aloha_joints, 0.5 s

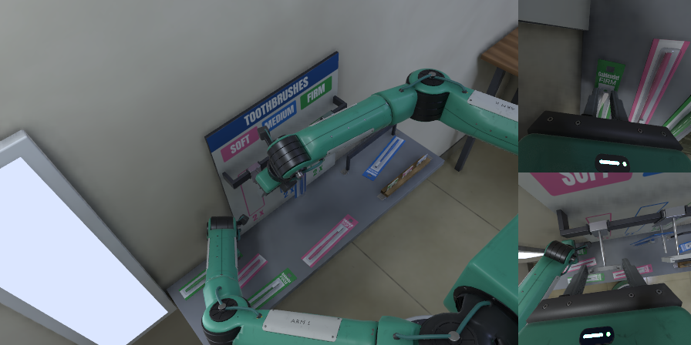R joints 90 -8 -85 75 -115 92 81, 616 193 358, 40 -1 -91, 1 -100 1, 66. L joints 70 39 -101 65 -106 61 -55, 699 371 21, 11 13 -98, -99 0 -12, 22. Torso joints 753. Base. Camera 96 508 1217, 53 -29 -80, -61 -78 -13
[1.230, 0.676, -1.764, 1.140, -1.857, 1.063, -0.955, 0.20, 1.576, -0.146, -1.475, 1.310, -2.009, 1.612, 1.419, 0.60, 0.753, 0.000, 0.000, 0.000]

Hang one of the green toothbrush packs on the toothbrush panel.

[1.275, 0.715, -1.789, 1.281, -1.983, 1.112, -0.693, 0.18, 1.646, -0.142, -1.418, 1.337, -1.953, 1.682, 1.424, 0.60, 0.753, 0.000, 0.000, 0.000]
